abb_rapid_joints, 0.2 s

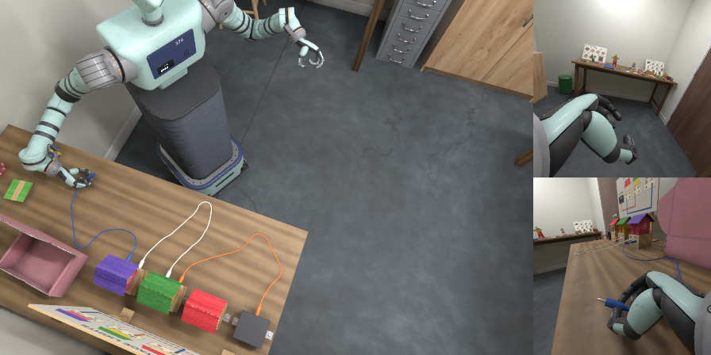R joints -37 20 54 101 137 -96 7, 136 -489 15, 26 72 -64, 94 -33 0, 3, tips 15 25 91, 16 44 92, 5 37 56. L joints -2 31 36 138 74 -86 95, 419 376 202, 60 -60 -53, -71 -71 0, 17, tips 14 -19 90, 14 -60 92, 5 -37 63. Torso joints 223. Base. Camera 948 -325 1210, -28 26 -92, 67 74 0
T_ROB_R: MoveAbsJ [-37.3,20.2,54.1,100.6,136.8,-96.2,6.9], vmax, fine, tool0;
T_ROB_R: g_MoveTo 2.6;
T_ROB_R: Set_thumb [15.5,25.0,91.2];
T_ROB_R: Set_index [15.8,43.6,91.9];
T_ROB_R: Set_middle [5.3,36.8,55.9];
T_ROB_L: MoveAbsJ [-1.6,31.2,36.2,138.4,74.2,-86.1,95.1], vmax, fine, tool0;
T_ROB_L: g_MoveTo 17.0;
T_ROB_L: Set_thumb [14.0,-18.8,90.4];
T_ROB_L: Set_index [13.9,-59.8,91.6];
T_ROB_L: Set_middle [4.9,-37.0,62.9];
Set_torso [223.0];
Set_base [0.0,0.0,0.0];

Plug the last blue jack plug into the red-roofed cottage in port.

T_ROB_R: MoveAbsJ [-39.0,21.2,55.8,103.7,138.7,-96.3,10.3], vmax, fine, tool0;
T_ROB_R: g_MoveTo 0.0;
T_ROB_R: Set_thumb [15.5,31.1,88.0];
T_ROB_R: Set_index [18.0,34.8,86.9];
T_ROB_R: Set_middle [5.3,36.7,54.7];
T_ROB_L: MoveAbsJ [-1.7,31.1,36.1,138.3,74.1,-86.0,94.9], vmax, fine, tool0;
T_ROB_L: g_MoveTo 17.3;
T_ROB_L: Set_thumb [14.0,-18.1,90.6];
T_ROB_L: Set_index [14.0,-59.9,91.4];
T_ROB_L: Set_middle [5.4,-36.9,63.6];
Set_base [0.1,-0.1,0.0];
